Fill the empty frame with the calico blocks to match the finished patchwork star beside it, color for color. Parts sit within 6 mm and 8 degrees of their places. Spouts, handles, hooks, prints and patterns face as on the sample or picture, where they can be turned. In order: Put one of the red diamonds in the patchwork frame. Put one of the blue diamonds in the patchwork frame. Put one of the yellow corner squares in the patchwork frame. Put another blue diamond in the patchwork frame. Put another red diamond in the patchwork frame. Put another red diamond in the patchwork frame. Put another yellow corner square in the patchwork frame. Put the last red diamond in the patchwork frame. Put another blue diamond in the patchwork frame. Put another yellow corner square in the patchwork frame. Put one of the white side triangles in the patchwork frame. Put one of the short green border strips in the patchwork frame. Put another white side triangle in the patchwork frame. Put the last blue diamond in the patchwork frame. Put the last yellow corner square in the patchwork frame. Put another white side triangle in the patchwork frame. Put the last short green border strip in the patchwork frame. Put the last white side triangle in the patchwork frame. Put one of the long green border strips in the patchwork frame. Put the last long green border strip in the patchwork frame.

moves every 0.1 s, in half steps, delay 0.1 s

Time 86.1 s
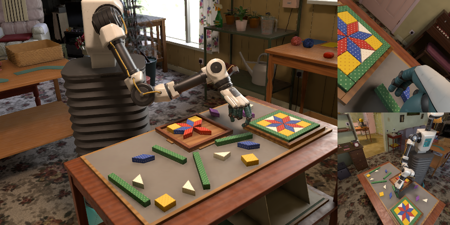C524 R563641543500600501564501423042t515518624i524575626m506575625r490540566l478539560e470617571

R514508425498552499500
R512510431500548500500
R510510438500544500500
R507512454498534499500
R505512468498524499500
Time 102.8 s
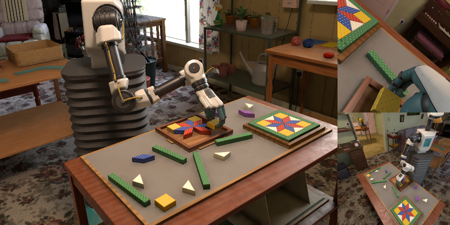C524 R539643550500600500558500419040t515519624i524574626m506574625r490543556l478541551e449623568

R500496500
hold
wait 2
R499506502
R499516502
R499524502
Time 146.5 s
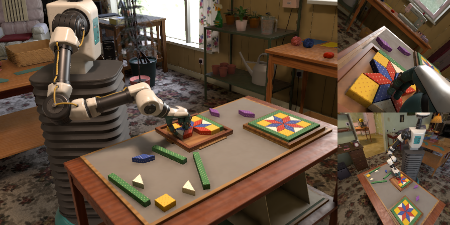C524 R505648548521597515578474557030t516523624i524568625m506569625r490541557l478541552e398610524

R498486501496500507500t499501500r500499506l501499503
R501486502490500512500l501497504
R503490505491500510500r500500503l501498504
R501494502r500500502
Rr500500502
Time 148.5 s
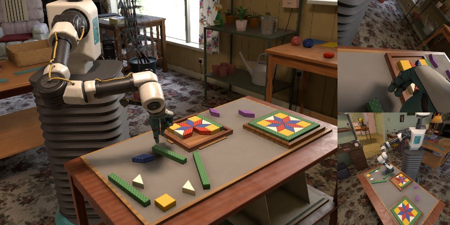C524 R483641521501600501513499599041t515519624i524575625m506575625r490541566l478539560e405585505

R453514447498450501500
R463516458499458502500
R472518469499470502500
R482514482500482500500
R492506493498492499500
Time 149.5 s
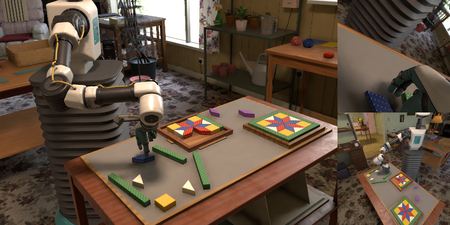C524 R472646508500600500472500596041t515519624i524575625m506575625r490541566l478539560e407588506

R499532502
R499520502
R499510502
hold
hold
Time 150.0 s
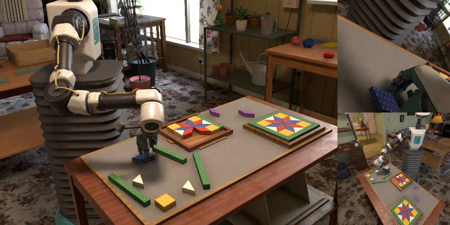C524 R472653508500600500472500596041t515519624i524575625m506575625r490541566l478539560e408593509

hold
hold
hold
R498494501
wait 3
R499498502t500506500i500494500m500494500
R499500502t500512500i500488500m500488500
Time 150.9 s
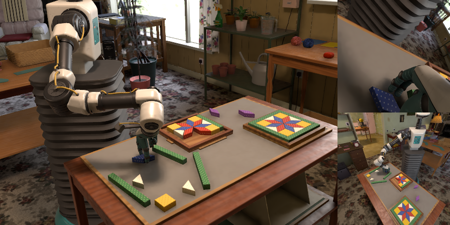C524 R472652508500600500472500596040t515519624i524575625m506575625r490541566l478539560e408593509

Rt500502500i500499500m500499500
Rt501506499i499497499m500497499r500500498l501501499
Rt501510498i499496499m500498498r500500497l501500497
Rt501512498i499493499m500494498
R499490504r500500497l501500497
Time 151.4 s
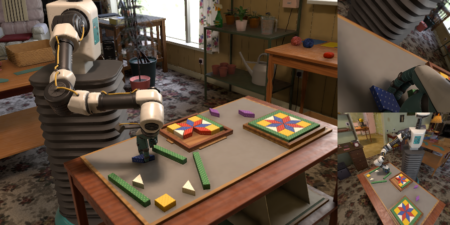C524 R472653508500600500472500596025t515528624i524569625m506566624r490541564l479539558e408593509

R499482504i499492498m500497499r500500497l501501497
R498470501t501509498i499491498m500497500
R499460502r500500497l500500498
R508452509500508500500i499491498l500500498
R522452517500518500500
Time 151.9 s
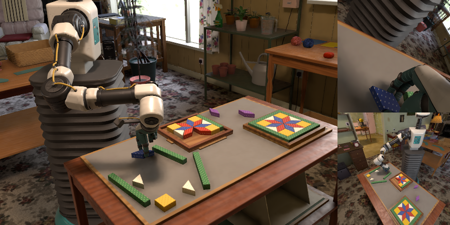C524 R472647508500600500472500596023t514528624i524569626m506564624r490540560l479540554e407589507

R536460525500532500500r500501497l500501498
R549468533500542500500
R557476540502550501500
R564482544500554500500
R566488545500556500500t502510497r500501499l500501499
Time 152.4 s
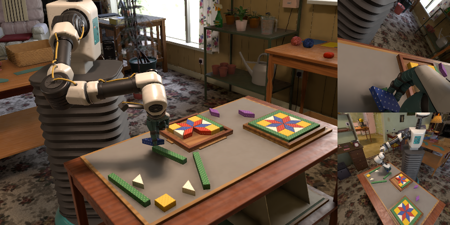C524 R483639515499600500504500600023t514528624i524569626m506564624r490541557l479541552e408586505

R567490547501558498500
R566492545501558498500
R566496545501558498500t503510498r499501499
R565500547500558500500
R565504547498556499500
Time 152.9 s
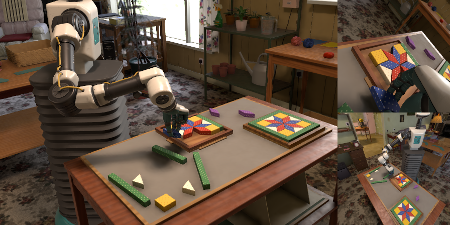C524 R500638525500600501550500586023t515528624i524569626m506564624r490542556l478542551e411594510

R567506547498558499500
R566508545498556499500
R561510541501552498500
R552512536498546499500
R538516528498536499500
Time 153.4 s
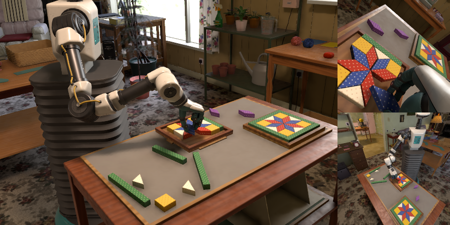C524 R516641536500600501584500554023t516528624i524569626m506563624r489543556l478542551e420611528

R525514520498524499500
R513510512498514499500
hold
R499498502
hold
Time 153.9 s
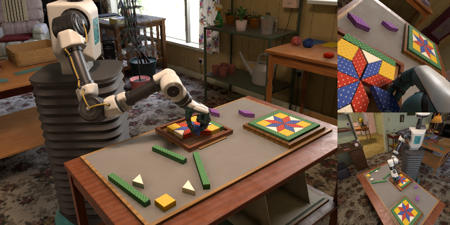C524 R521644539500600500591500540023t516528624i524569626m506563624r489543556l478542551e425618540

hold
R498506501500498500500
R496514499
R496522499
R498524501
R497522503
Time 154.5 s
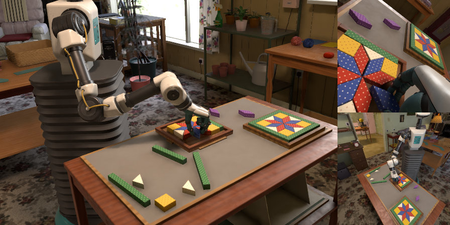C524 R521647538500600500591500541023t516528624i524569626m506563624r489543556l478542551e424618540

R497516503
R498506501
R498500501
Rt501510498
hold
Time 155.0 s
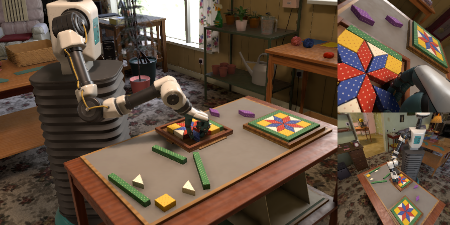C524 R520651539500600500591500541023t516528624i524569626m506563624r489543556l478542551e423619541

hold
R499498502t501505499i499496499m500499500
Rt501500500i500500501m500499500
R499498502t500498500i500502500m500502500
Rt500496500i500504500m500505500
R498496501t500496500i500505499m500505500
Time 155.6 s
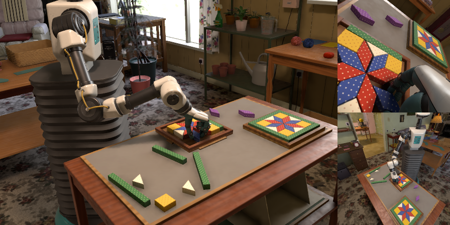C524 R521651539500600500591500541026t515526625i524570626m506564624r489543556l478542551e423619542

R498490501t500496500i500503500m500505500r500500501
R498480501i500499500m500504501r500498503l500499501
R498474499500496500500i500498500r500498506l501498505
R500476487501472498500r500499504l500499504
R500484473500446500500m500501500r500500503l500499503
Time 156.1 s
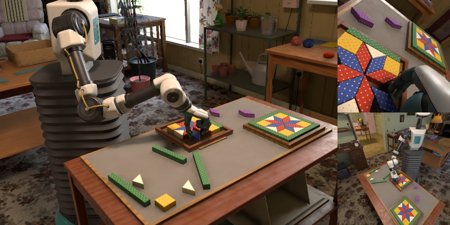C524 R520648538500600500590500543034t515522624i524572626m506571625r490541560l478540554e424618540

R500490458500426500500r500500502l501498503
R500494456500418500500
R499496456500414500500r500500502l501499503
R500496458500416500500r500500502
R500500466500430500500r500500502
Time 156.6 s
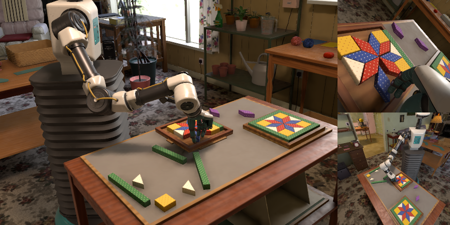C524 R520647528500600500546500589035t515522624i524572625m507572625r490541563l479538558e436608532

R499504477500448500500r500500502l500501501
R495508488500470500500
R496508499
R499508518
R502504534
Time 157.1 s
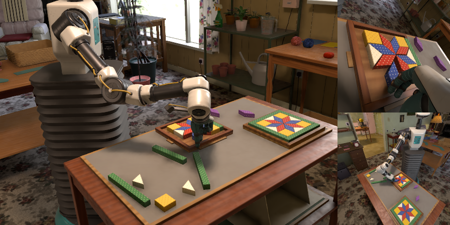C524 R521649524500600501516499599035t515522624i524572625m507572625r490541566l479539559e450599535

R503498538
R503496532
R500496521
hold
R497492503
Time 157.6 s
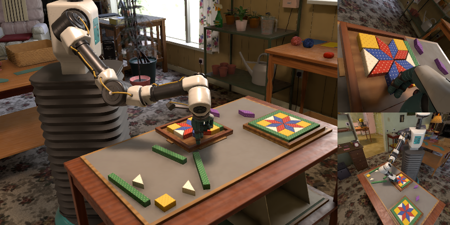C524 R522650530500600500516500599037t515520625i524572625m506572625r490541566l479539559e449603538

R498486501
R498480499t501503500
R498478499t500501500
R498482501
R498490501
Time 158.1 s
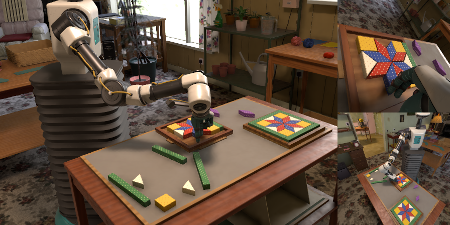C524 R522647530500600500516500599034t515522625i524572625m506572625r490541566l479539559e449602538

hold
hold
hold
R494490492500508500500t500490500i500510500m500510500
R488484478500520500500
R481482459498532499500
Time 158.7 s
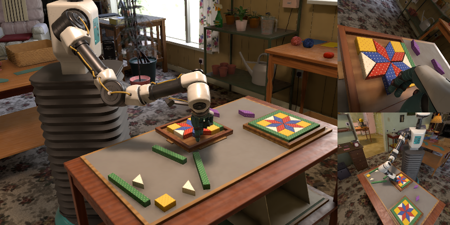C524 R521646529500600500520500598043t515518625i524576626m507576625r490541566l479539559e448602537

R479482446498542499500
R476484434500550500500
R473484429501556498500
R470488426501558498500
R470488426500560500500
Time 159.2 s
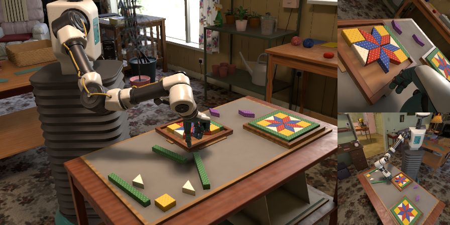C524 R516642514500600500556500583054t515512625i524582625m507582625r490541566l479539559e434601524

R472490427500560500500
R472490427500560500500
R472494427500558500500
R470494424500558500500
R470496426498558499500
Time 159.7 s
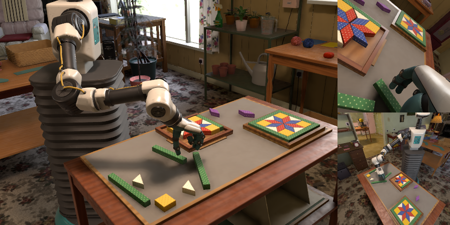C524 R509641495499600500589500545054t515512625i524582625m507582625r490541566l479539559e415593510

R470496426498558499500
R471496429501558498500
R472498425501560498500
R474500427500560500500
R474502427500558500500
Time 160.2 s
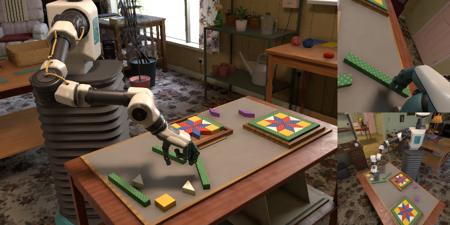C524 R502641476500600500600500496054t515512625i524582625m507582625r490541566l479539559e403581503

R472502427500558500500
R470502424498560499500
R472504427498560499500
R472508427499560502500
R474510434500554500500
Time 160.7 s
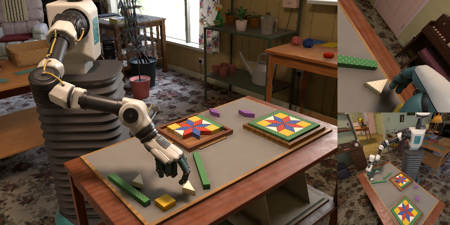C524 R495643457501600500586500449054t515512625i524582625m507582625r490541566l479539559e400579502

R477510443500548500500
R481512459500536500500
R487512473500526500500
R493506488
hold
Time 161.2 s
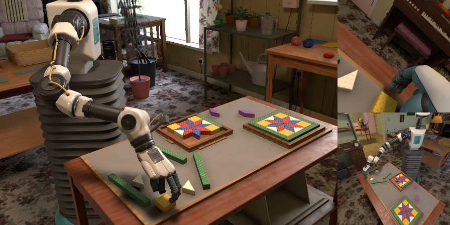C524 R491646446500600501565500424054t515512625i524582625m507582625r490541566l479539559e405587506

R498496501
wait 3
R499510502499502502500
R497522503
R499526504
R497518503
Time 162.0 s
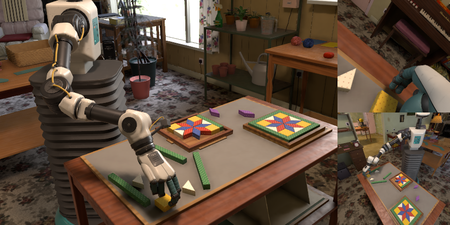C524 R491649445500600501564501423054t515512625i524582625m507582625r490541566l479539559e407590508

hold
hold
R499496502
hold
hold
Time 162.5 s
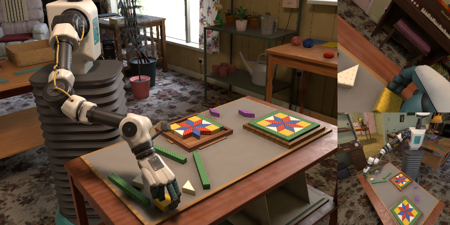C524 R490652445500600500564501423054t515512625i524582625m507582625r490541566l479539559e407592509

Rt500506500i500495500m500495500
R498498501
Ri500495500m500495500
Rt500505500i500495500m500495500
Ri500495500m500495500
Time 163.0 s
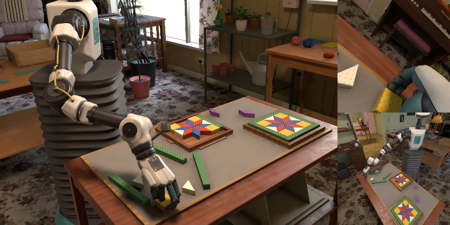C524 R490652445499600500564501423045t515517625i524577625m506577625r490541566l479539559e408593509

Rt500500499i500499500m500499500
R499490504t500505499i499498499m500499499r500500499
R499482504t501510498i499497499m500497499r500500497l501500497
R497468503t501512498i499495499m500496498
R498458506r500500497
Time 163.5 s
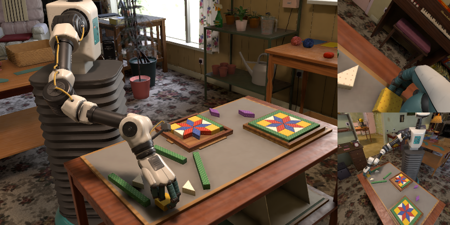C524 R491651445500600500564500423041t515519624i524575625m507575625r490541565l479539559e407592509

R503450518i500494500m500494499r500500497l501501497
R510452538i500494499
R515458561r500500497
R520468581500502500500r500501497l500500498
R526478595
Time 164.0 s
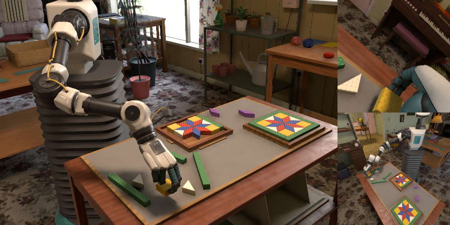C524 R492641451500600500564500423040t515519624i524574625m507574625r490541560l479540554e402584504

R529484605501504498500
R532488612t500511499r500501498l500501498
R532490612500502500500
R533492612500502500500
R532494610r500501499l500501499
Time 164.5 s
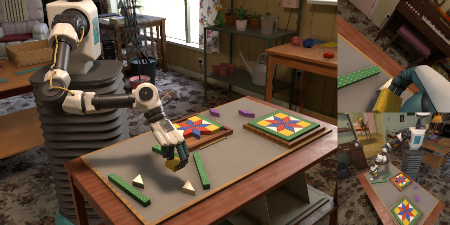C524 R500638476500600500562499421040t515519624i524574625m507574625r490542557l479541552e404595510

R532496610500502500500
R532498612
R532502612501502502500
R532504612501504502500
R532506610
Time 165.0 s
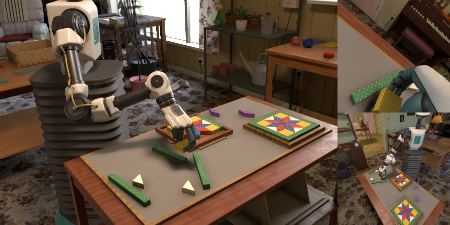C524 R508638503500600500560500420040t515519625i524574625m507574625r490543556l478542551e417616534

R531508607500502500500
R527512598500502500500
R522512586
R517514568t502511498
R511514547
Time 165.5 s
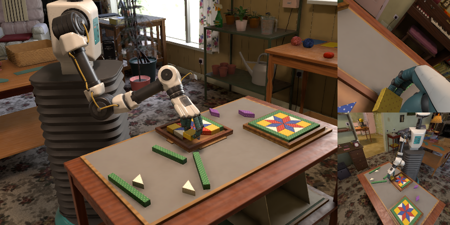C524 R515641528500600500558500419040t515519625i524574625m507574625r490543556l478542551e429625563

R505510525
hold
hold
hold
R498504501
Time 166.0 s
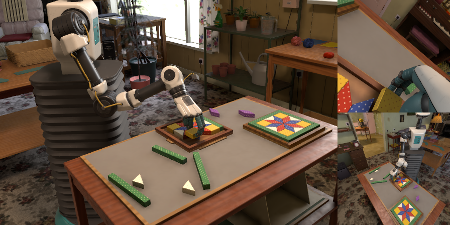C524 R517643534500600500558500419040t516519624i524574625m507574625r490543556l478542551e430625570

R498514501
R498522501
R498522501
R499516502
R501508502
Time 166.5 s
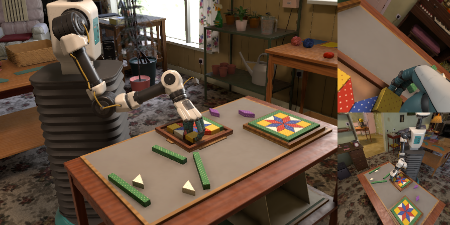C524 R517648534500600500558500419040t516519624i524574625m507574625r490543556l478542551e429626570

hold
hold
hold
R498498499t500508499i499496500m499496499
Rt500503500i500499500m500499500
Rt500499500i500501500m500501500
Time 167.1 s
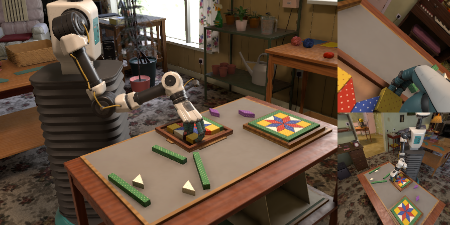C524 R517649534500600500559500419040t516519624i524575625m506574625r490543556l478542551e429626570

Rt500497500i500503500m500503500
R499494502505500504500t500496500i500504500m500504500
R500492500512500508500t500497500
R501490496517500511500i500501500r500498502l500499501
R499492498517500513500r500499504l501498505
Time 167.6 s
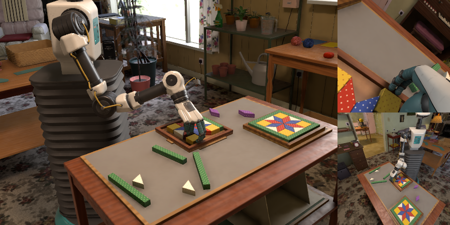C524 R518649534496600506558507419048t515515625i524579625m507579625r490543556l478542551e430625569

R493492508l500499504
R487494521505500504500r500499506l500499503
R484496526r500499505l501498503
R486496521r500499505l501498503
R490498512r500500502
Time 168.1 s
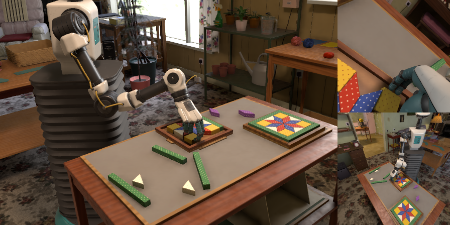C524 R515648537491599513558515420049t516514625i524578625m507579625r490540564l479539556e432624567

R496496505r500500501l500500501
R499492502l500501501
R500488500498500499500i500501500
R500484500495500496500r500500501l500501501
R499486502492500493500l500500501
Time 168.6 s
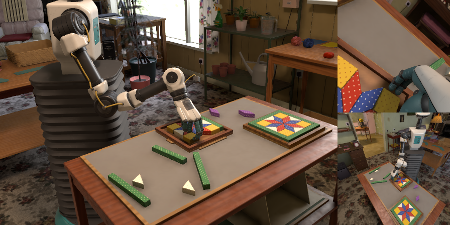C524 R515647538491599512558515420049t516514625i524579625m507579625r490540565l479539558e432625568

hold
hold
hold
hold
R496490486497498497500t499501500i500499500m500499500
R493482467493498496500
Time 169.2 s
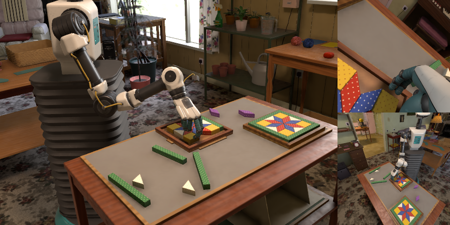C524 R515646537494599509558510419049t516514625i524579625m507579625r490540566l479539559e431625570

R492478441492496493500
R491480424492494493500
R489482409492492493500
R488482400492492493500
R488486394495492496500
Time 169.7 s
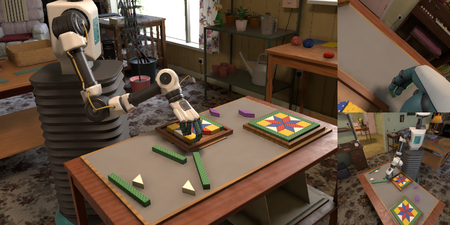C524 R513642520499600501562502422048t515515625i524578625m507578625r490540566l479539559e426624555

R488488392498492499500
R490494393500492500500
R490496395500494500500
R488498392498492499500
R488500394499492498500
